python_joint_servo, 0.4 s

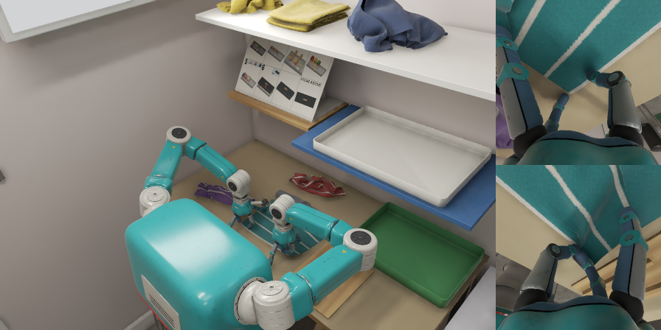R joints 87 28 -75 108 -96 89 7, 364 -18 25, 0 0 -100, 0 -100 0, 0, tips 0 -6 122, 75 0 122, 0 4 119, -75 0 122. L joints 92 64 -92 128 -92 69 -7, 368 202 13, 0 -2 -100, 0 -100 2, 43, tips 0 25 124, 96 0 108, 0 -31 123, -96 0 109. Torso joints 304. Base. Camera -340 -722 1153, 51 62 -59, 73 -68 -8
right.servo_j([1.521, 0.484, -1.300, 1.893, -1.674, 1.549, 0.131])
right.gripper.move(0.000)
right.move_thumb(0.000, -0.006, 0.122)
right.move_index(0.075, 0.000, 0.122)
right.move_middle(0.000, 0.004, 0.119)
right.move_ring(-0.075, 0.000, 0.122)
left.servo_j([1.602, 1.116, -1.608, 2.231, -1.614, 1.211, -0.129])
left.gripper.move(0.043)
left.move_thumb(0.000, 0.025, 0.124)
left.move_index(0.096, 0.000, 0.108)
left.move_middle(0.000, -0.031, 0.123)
left.move_ring(-0.096, 0.000, 0.109)
torso.move(0.304)
base.move(0.000, 0.000, 0.000)

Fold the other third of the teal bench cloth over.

right.servo_j([1.521, 0.485, -1.300, 1.893, -1.673, 1.549, 0.130])
right.move_thumb(0.000, 0.007, 0.113)
right.move_middle(0.000, -0.011, 0.108)
right.move_ring(-0.075, 0.000, 0.121)
left.servo_j([1.593, 1.103, -1.608, 2.225, -1.620, 1.198, -0.124])
left.gripper.move(0.015)
left.move_thumb(0.000, 0.011, 0.119)
left.move_index(0.093, 0.000, 0.111)
left.move_middle(0.000, -0.013, 0.118)
left.move_ring(-0.092, 0.000, 0.112)
